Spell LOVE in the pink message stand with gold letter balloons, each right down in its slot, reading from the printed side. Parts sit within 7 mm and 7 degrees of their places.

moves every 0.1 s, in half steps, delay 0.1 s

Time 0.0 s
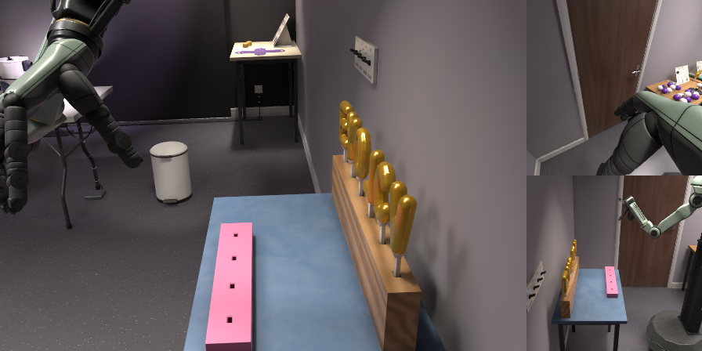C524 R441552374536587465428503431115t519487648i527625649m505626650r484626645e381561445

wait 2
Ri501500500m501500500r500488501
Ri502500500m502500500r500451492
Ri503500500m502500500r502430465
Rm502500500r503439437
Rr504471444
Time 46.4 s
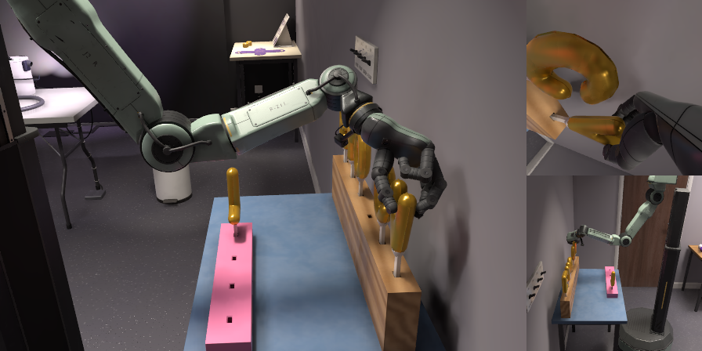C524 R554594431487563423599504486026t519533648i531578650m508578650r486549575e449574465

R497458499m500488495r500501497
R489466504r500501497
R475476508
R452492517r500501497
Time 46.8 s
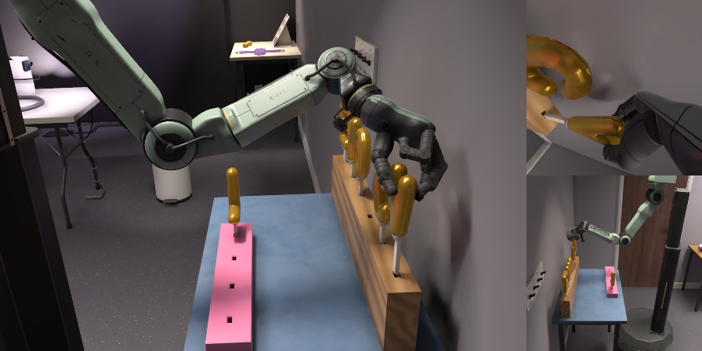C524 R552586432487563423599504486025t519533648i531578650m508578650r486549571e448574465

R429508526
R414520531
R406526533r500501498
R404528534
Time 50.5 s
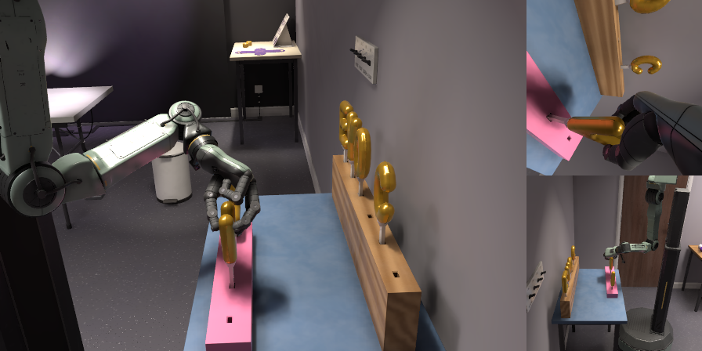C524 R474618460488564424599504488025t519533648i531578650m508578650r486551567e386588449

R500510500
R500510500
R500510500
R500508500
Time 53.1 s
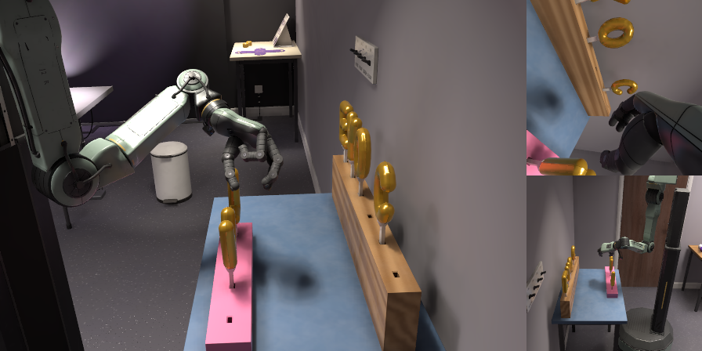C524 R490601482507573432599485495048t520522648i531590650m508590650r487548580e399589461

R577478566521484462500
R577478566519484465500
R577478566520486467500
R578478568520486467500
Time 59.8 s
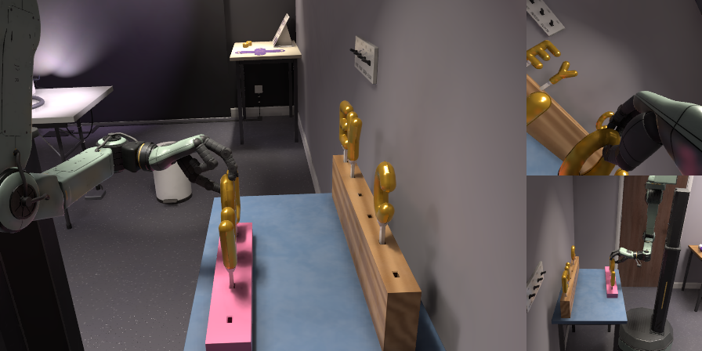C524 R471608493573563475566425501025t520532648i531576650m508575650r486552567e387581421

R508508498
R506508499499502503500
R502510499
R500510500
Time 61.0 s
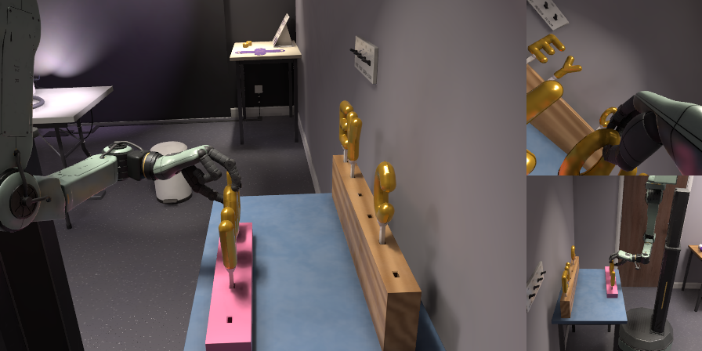C524 R472614493572564473567426501025t520532648i531576650m508575650r486552567e386582423

R500510500
R502510499
R500508500
R500508500
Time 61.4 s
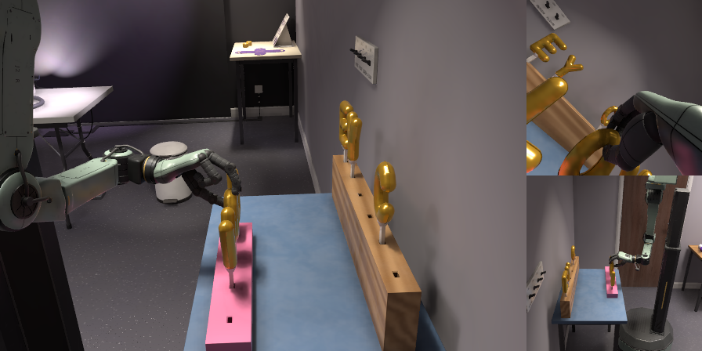C524 R472616493572564473567426501025t520532648i531576650m508575650r486552567e386582423

R500510500
R500508500
hold
hold
Rt501523493
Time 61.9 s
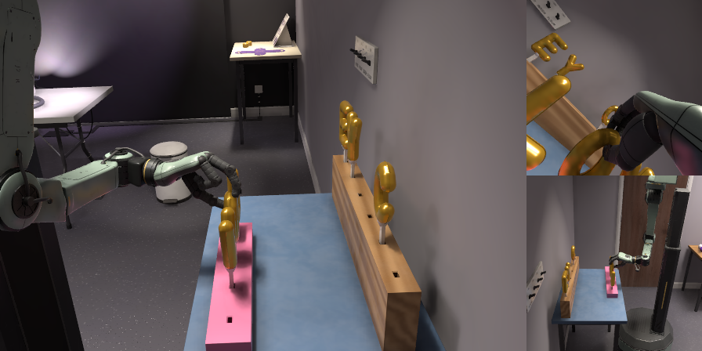C524 R472617493572564473567426501025t519532648i531576650m508576650r486552567e386582423

Rt500511498i499495499m499494498
R500500500t501500500i500501500m500499500
Rt500499500m500501500
R502500499i500501500
Rt500499500m500501500
R500498500t500499500i500501500m500501500
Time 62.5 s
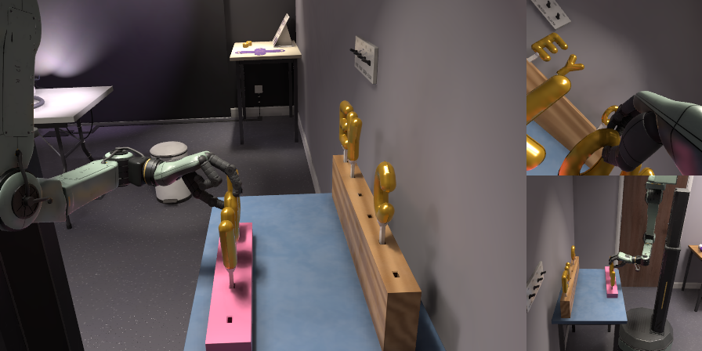C524 R472617493572564473567426501029t520530648i531578650m508578651r486552567e386582423

Rt500495500i500506500m500506500r500499501
Rt500491500i500510500m500511499r500498506
Rt500491500i500510500m500511499
Rt500496500r500499506
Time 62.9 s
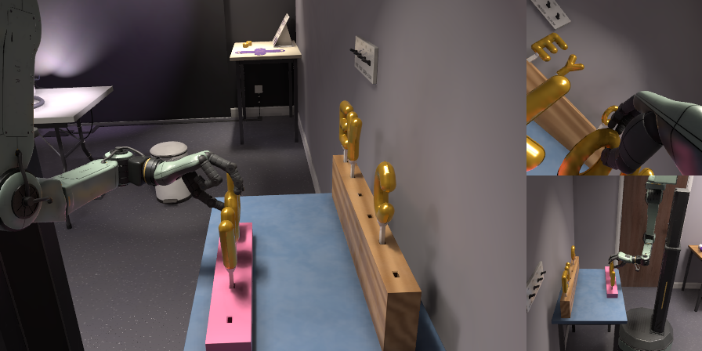C524 R472617493572564473567426501046t519522649i531587650m508587650r487550572e386582423

R498500501r500499506
R490492503t500501500r500499506
R483484506t500501500
R476478510
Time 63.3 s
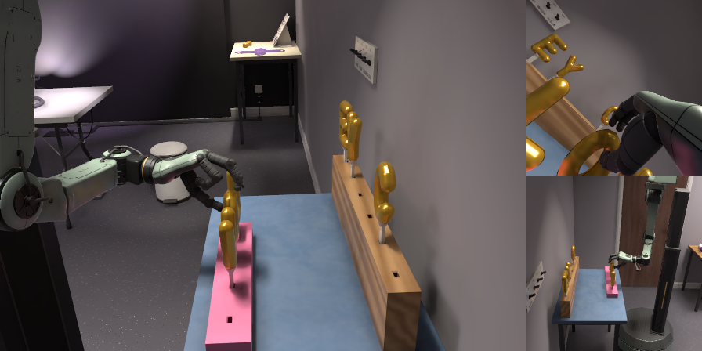C524 R470615493572564473567426501049t519522649i531589650m508590650r487549579e388582423

R477472516
R495470531503498501500
R519468547507494503500
R541468564512490504500
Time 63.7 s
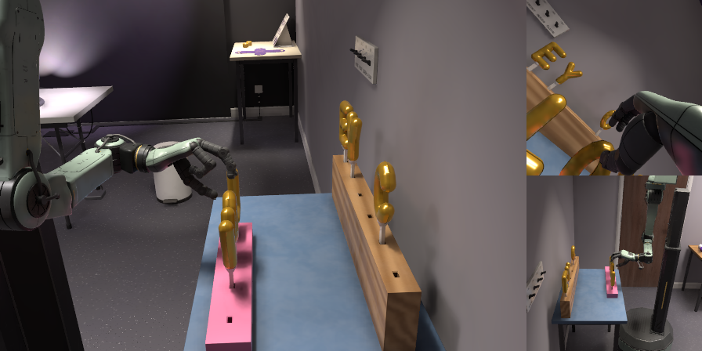C524 R469609500571566476568427500049t519522649i531589650m508590650r487549579e390583426

R556466574517484506500
R566468575520482507500
R570470575523480507500
R574472572523480507500
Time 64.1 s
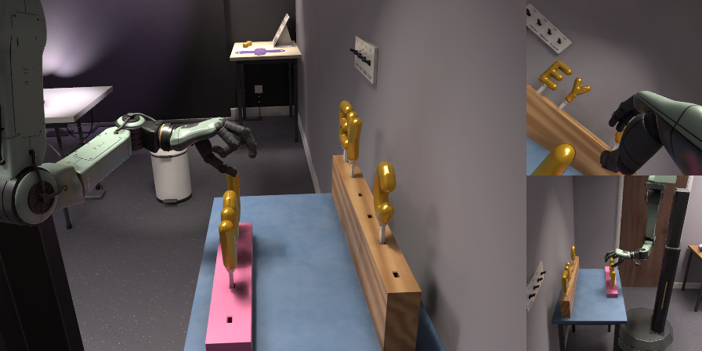C524 R483603517569572495572431499048t519522649i531589650m508590650r487549579e388586437

R575474571522480506500
R579476569522480506500
R581478568522482506500
R582480567522482506500
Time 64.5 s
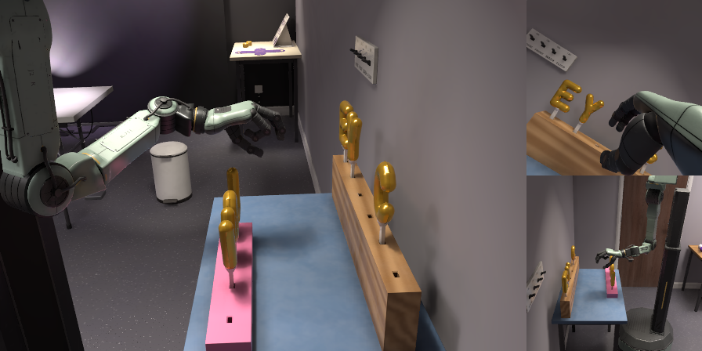C524 R499598534564575515576435498048t519522649i531589650m508590650r487549579e392588451

R583480565523482507500
R585478564523482507500
R586478563522482506500
R585478564522482506500
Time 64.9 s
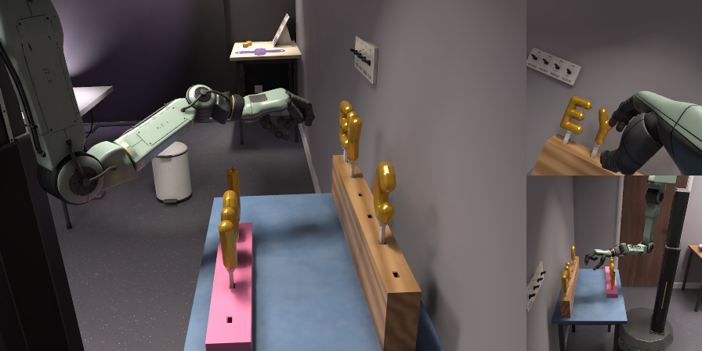C524 R518593549557575535580440499048t519522649i531589650m508590650r487549579e403588465

R585476564523480507500
R584474562523480507500
R584474562523480507500
R581476561523482507500
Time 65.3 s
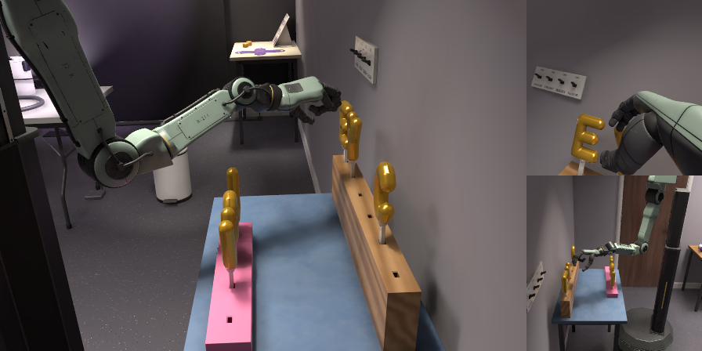C524 R535588564546570555583445502048t519522649i531589650m508590650r487549579e420584476

R574482558520484507500
R555496549512490504500
R535508535
R516508519503500501500
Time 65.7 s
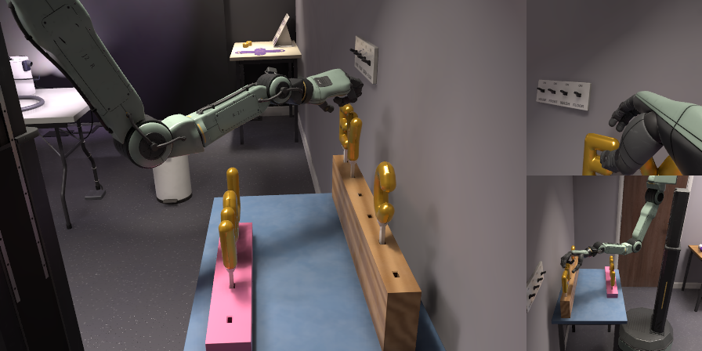C524 R548586575538566564585447503048t519522649i531589650m508590650r487549579e432578484

R503504505
hold
hold
R506512510t500502500i500498500m500498500
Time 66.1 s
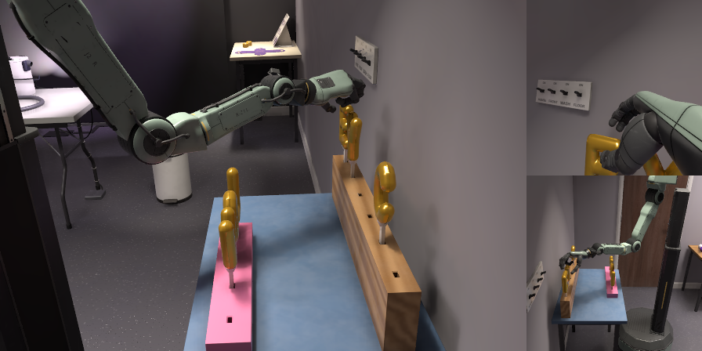C524 R548587576538566565585448503048t519522649i531589650m508590650r487549579e433578484

R512524521t500505500i500495500m500495500
R514526524i500495500
R514524520t500504500i500495500m500495500
R507514512t500504500i500495500m500495500
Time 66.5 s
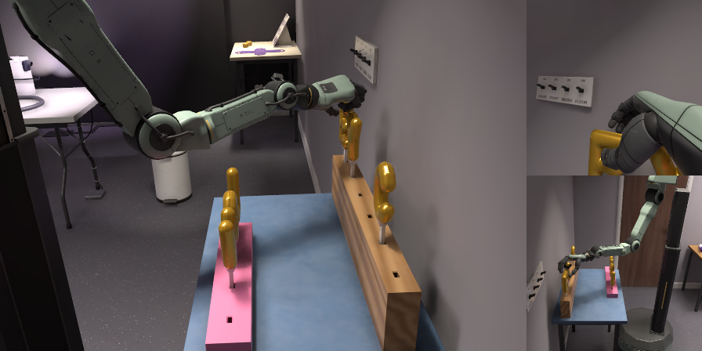C524 R551592581538566565585447503039t520527649i531584650m508585650r487549579e436576488

R501504502i500495500m500495500
Rt500504500i500495500m500495500
Rt500504500i500495500m500495500
Rt500504500i500495500m500495500
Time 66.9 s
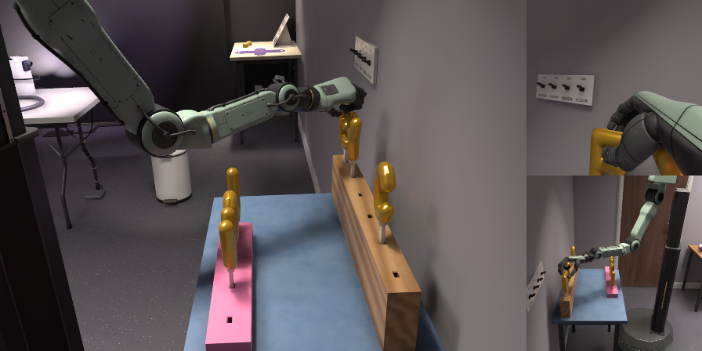C524 R551593581538566565585448503029t520531649i531578650m508579650r487549579e436575488

Rt500499500i500499500m500495500
Rt500505499i500497499m500498499
Rt501515496i499493497m499495497r500500498
R500498500t502525493i498489497m499491496r500500496
R500484500t502526492i498488496m499490495
R500466500i498487497m500489496r500500497
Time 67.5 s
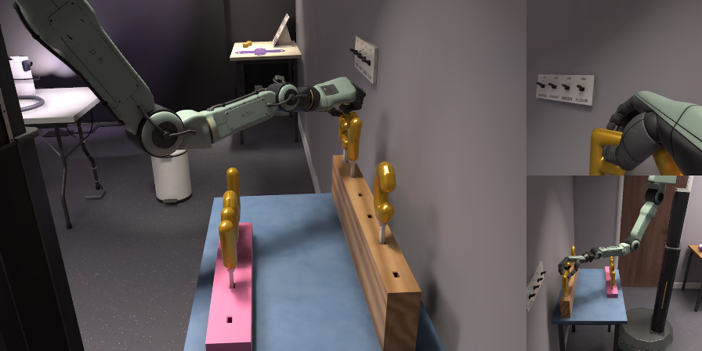C524 R551592581538566565585448503025t520533648i531577650m508577649r487549576e436575488

R500456500i498486496r500500497
R496456498r500500497
R487466489r500501497
R472480477r500501497
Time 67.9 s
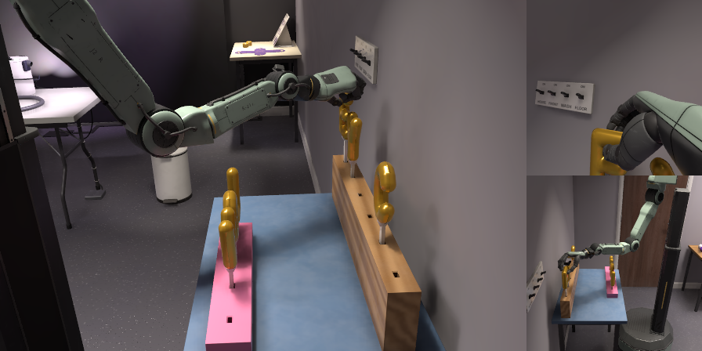C524 R551583581539566565585447503025t519533648i531577650m508577649r487549573e436576488

R453496456
R435508439r500501497
R430516425502500499500
R432520417
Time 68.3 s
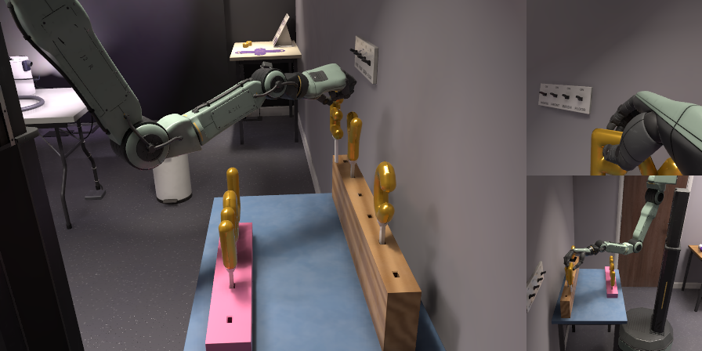C524 R539583570539566565585447502025t519533648i531577650m508577649r487550569e423583477

R440522412r500501498
R449522407
R458524402
R464524398503498501500
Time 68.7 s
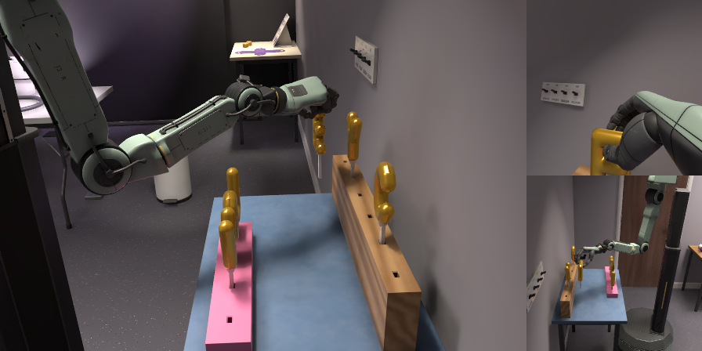C524 R527587550539565565585447502025t519533648i531577650m508577649r486551567e407588464

R472522395
R479522394
R483522394
R485522393
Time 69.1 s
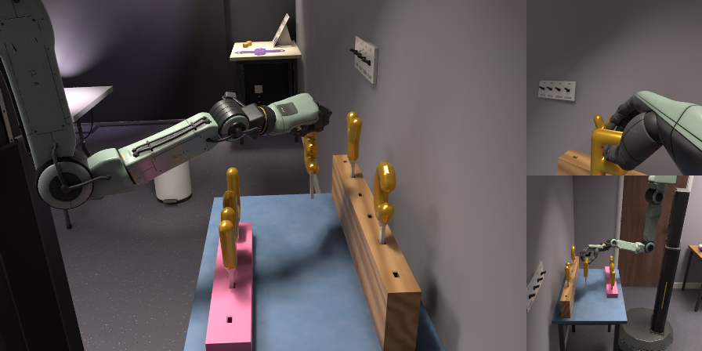C524 R521592527538564566585447502025t519533648i531577650m508577649r486551567e393589457

R486522392
R489520392
R491520391
R490522390
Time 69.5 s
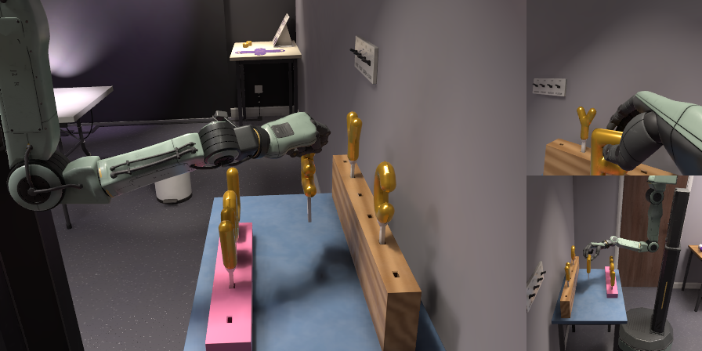C524 R517596504538564566585447502025t519533648i531577650m508577649r486551567e386588458

R488522391
R486520392
R485520390501500502500
R483518389
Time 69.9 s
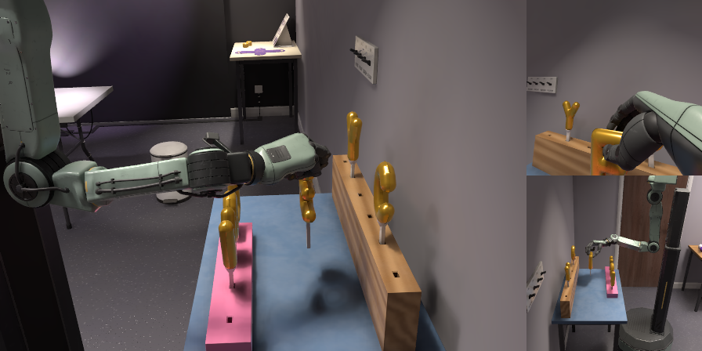C524 R514600480538564567585447502025t519533648i531577650m508577649r486551567e386588461

R476516393
R468516396
R457514400
R444510406
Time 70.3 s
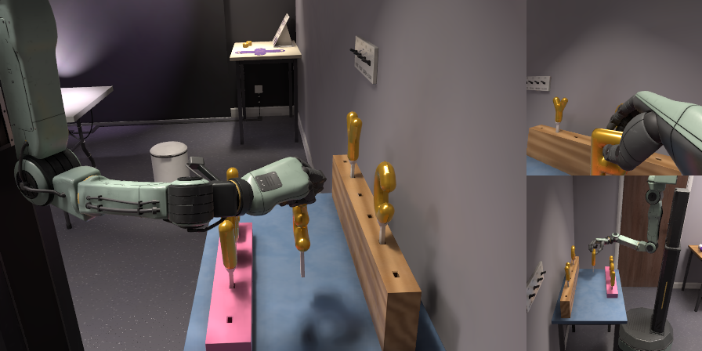C524 R508603457538564567585447502025t519533648i531577650m508577649r486551567e390588462

R428506419501500502500
R417504431
R408500448
R406498463
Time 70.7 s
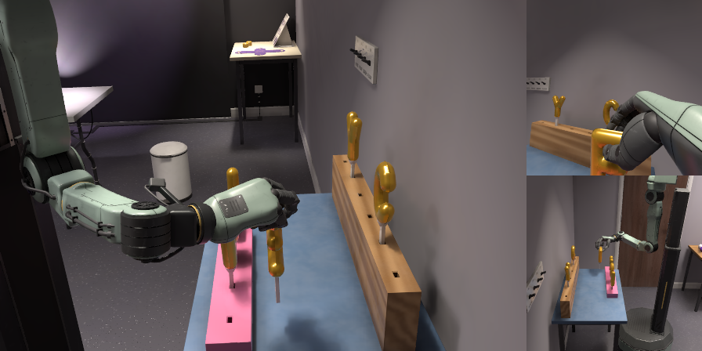C524 R491604441539563567585447501025t519533648i531577650m508577649r486551567e390588466

R417500478
R435504485
R460514491
R478520494
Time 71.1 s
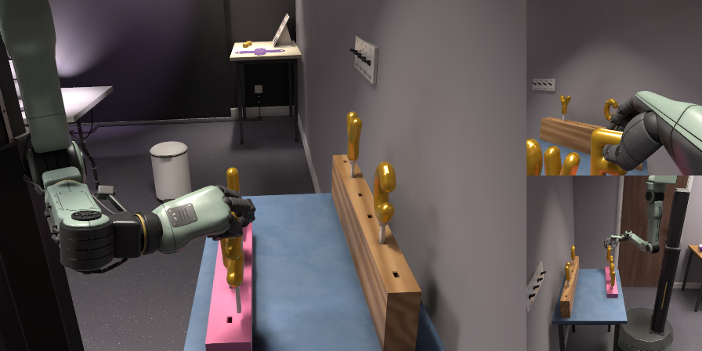C524 R475604436539563567585447501025t519533648i531577650m508577649r486551567e390588471

R491516496
hold
hold
hold
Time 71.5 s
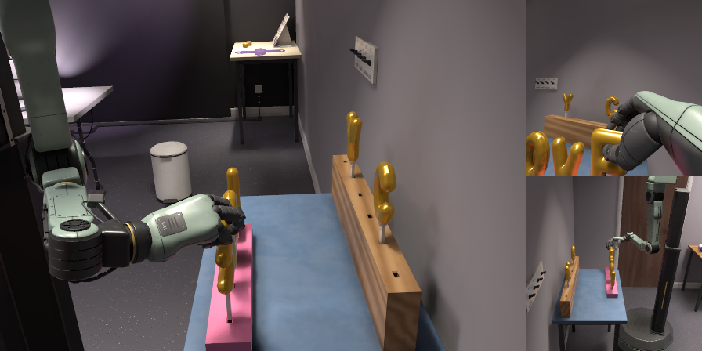C524 R473607436538564567585447501025t519533648i531577650m508577649r486551567e390588471

R500502500501500502500t504524493
R503506501505498504500
R504510500507498503500
R504512500505500501500
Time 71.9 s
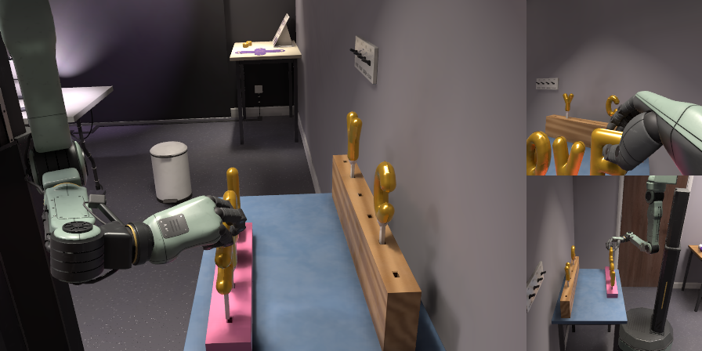C524 R473608436536562569586449501025t520533648i531577650m508576649r486551567e391588469

R503512501
R500510500
R500510500
R500510500
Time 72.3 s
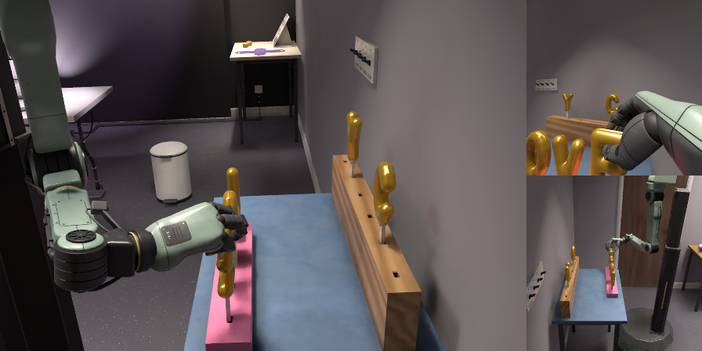C524 R474611436536561570586449500025t520533648i531577650m508576649r486551567e391588469

R500510500
R500510500
R500510500
R500510500
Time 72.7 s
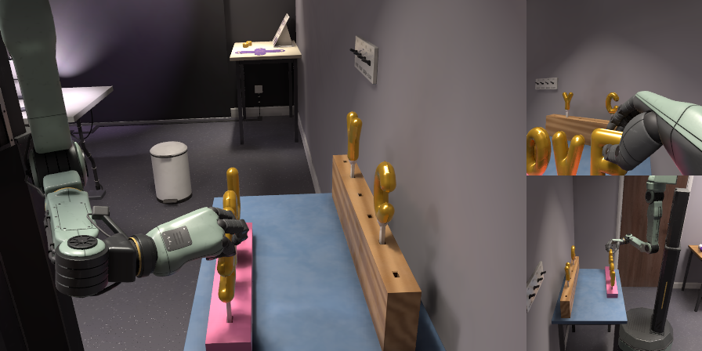C524 R474613436536562570586449500025t520533648i531577650m508576649r486551567e391588469

R500508500
R500508500
R500510500
R498510501
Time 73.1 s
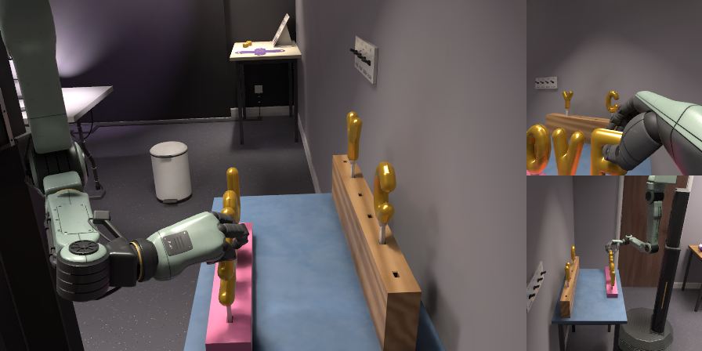C524 R474615436536562570586449500025t520533648i531577650m508576649r486551567e391588469

R498510501
R500510500
R500510500
R500508500
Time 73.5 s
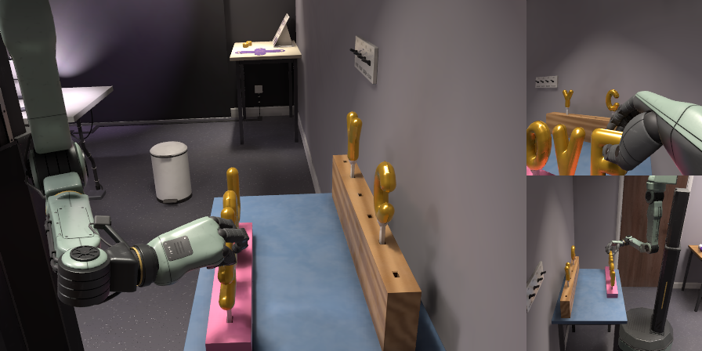C524 R474617436536562570586449500025t520533648i531577650m508576649r486551567e391588469

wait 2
Rt502522494i499488496m499490496
Rt501510498i499494499m500496499
R500500500t500499500i499500500m501500500
R500498500i499501500m500501500
hold
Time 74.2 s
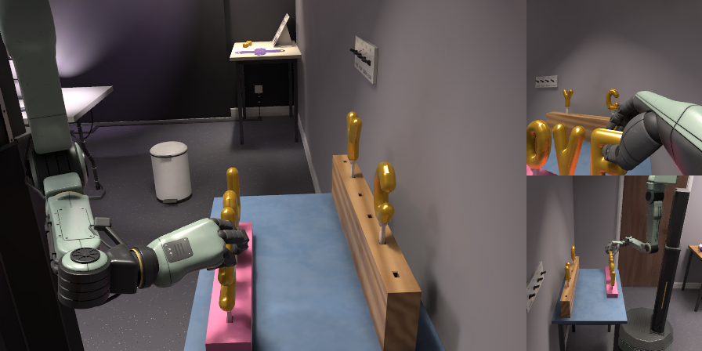C524 R473617436536562570586449500027t520531649i531578650m509577650r486551567e391588469

R501498502t500500499i500501500m500501500
Rt500499500i500502500m500502500
R499496498t500495500i500507500m500507500r500499502
R495492491t500491500i500510499m500510499r500498506
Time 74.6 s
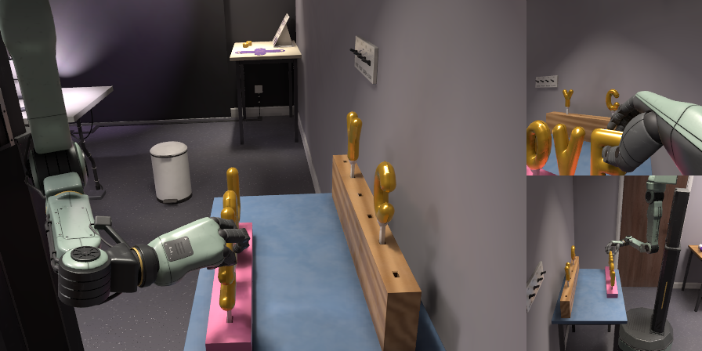C524 R473617436536562570586449500032t520529648i530581650m508581650r487551567e391588469

R494486485t500492500i500509500m500509500r500497508
R491484482t500496500r500498508
R490482480r500499506
R485474472r500500504
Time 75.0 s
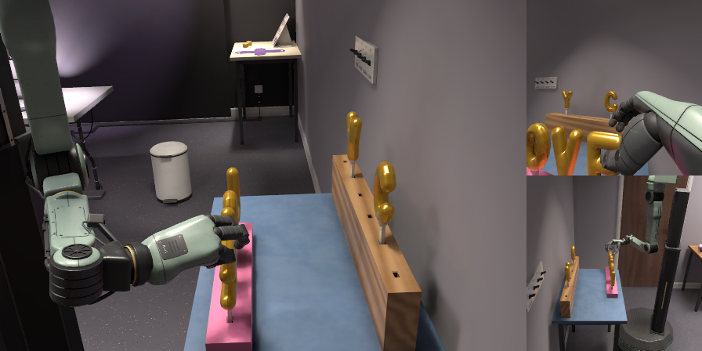C524 R472613432536562570586449500048t520522648i530590650m508589650r487548577e392588467

R480464458r500500503
R474454448
R470450441
R475458450501498502500
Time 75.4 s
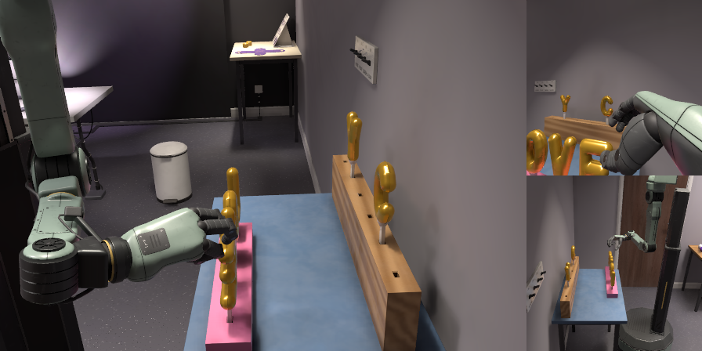C524 R466604421537562570586449500048t520522648i530590650m508589650r487548580e396589460

R484468465
R492484484
R497496495
hold
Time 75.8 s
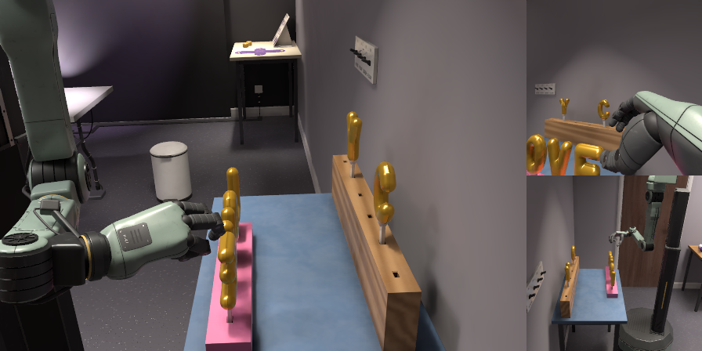C524 R464600417536562570586450500048t520522648i530590650m508589650r487548580e397589456

hold
hold
hold
hold
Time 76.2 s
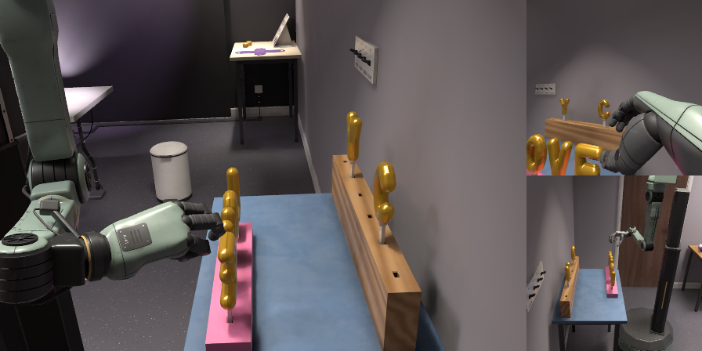C524 R464600417536562570586450500048t520522648i530590650m508589650r487548580e397589456

hold
hold
hold
hold
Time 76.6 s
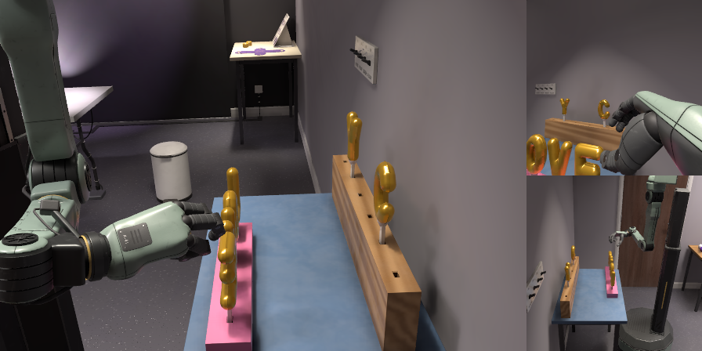C524 R464600417536562570586450500048t520522648i530590650m508589650r487548580e397589456

done
